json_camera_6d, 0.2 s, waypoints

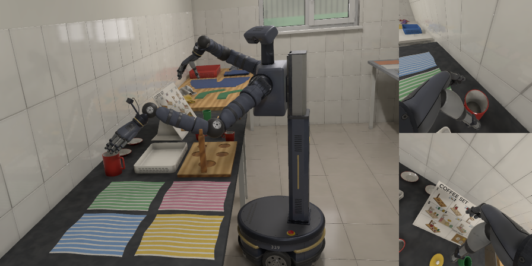R -63 -327 2222, 8 95 31, -95 -2 31, 96, tips 15 -12 123, 21 106 124, 4 106 125, -13 107 122, -28 104 102. L -385 50 1753, -51 68 54, 47 -30 83, 96, tips 15 12 123, 21 -106 124, 4 -106 125, -12 -106 122, -28 -103 103. Base. Camera 706, -8 -95 -31
{"right": {"position": [-0.063, -0.327, 2.222], "rotation": [-0.299, 0.318, -0.900, -0.951, -0.017, 0.310], "gripper": 0.096, "thumb": [0.015, -0.012, 0.123], "index": [0.021, 0.106, 0.124], "middle": [0.004, 0.106, 0.125], "ring": [-0.013, 0.107, 0.122], "little": [-0.028, 0.104, 0.102]}, "left": {"position": [-0.385, 0.050, 1.753], "rotation": [-0.723, -0.671, 0.164, 0.470, -0.304, 0.828], "gripper": 0.096, "thumb": [0.015, 0.012, 0.123], "index": [0.021, -0.106, 0.124], "middle": [0.004, -0.106, 0.125], "ring": [-0.012, -0.106, 0.122], "little": [-0.028, -0.103, 0.103]}, "base": [0.000, 0.000, 0.000]}

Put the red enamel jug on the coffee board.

{"right": {"position": [-0.063, -0.327, 2.222], "rotation": [-0.299, 0.318, -0.900, -0.951, -0.017, 0.310], "gripper": 0.096, "thumb": [0.015, -0.012, 0.123], "index": [0.021, 0.106, 0.124], "middle": [0.004, 0.106, 0.125], "ring": [-0.013, 0.107, 0.122], "little": [-0.028, 0.104, 0.102]}, "left": {"position": [-0.388, 0.058, 1.758], "rotation": [-0.723, -0.671, 0.164, 0.470, -0.305, 0.828], "gripper": 0.096, "thumb": [0.015, 0.012, 0.123], "index": [0.021, -0.106, 0.124], "middle": [0.004, -0.106, 0.125], "ring": [-0.012, -0.107, 0.122], "little": [-0.028, -0.104, 0.103]}, "base": [0.000, 0.000, 0.000]}
